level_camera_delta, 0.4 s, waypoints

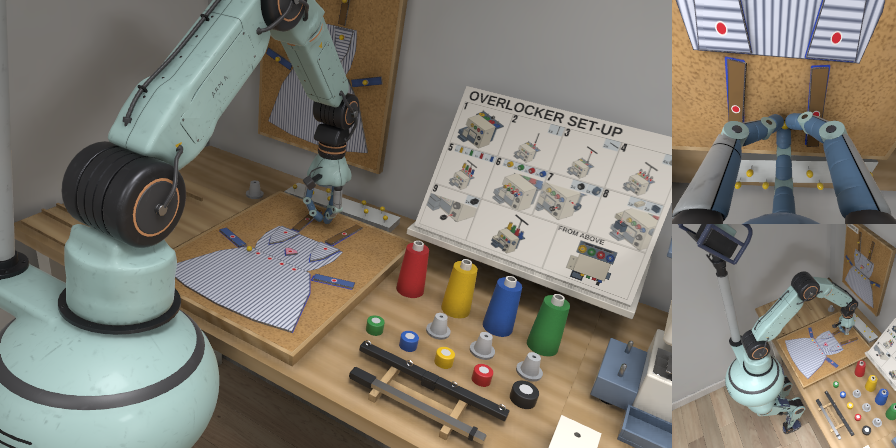R 36 645 1179, -1 100 -1, -53 0 85, 5, tips 0 -9 146, 10 5 146, -10 5 146. Base. Camera 668, 5 49 87, 100 -9 0

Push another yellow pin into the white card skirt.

R500475500500500500495t500508496i490494494m510495495 B500500500
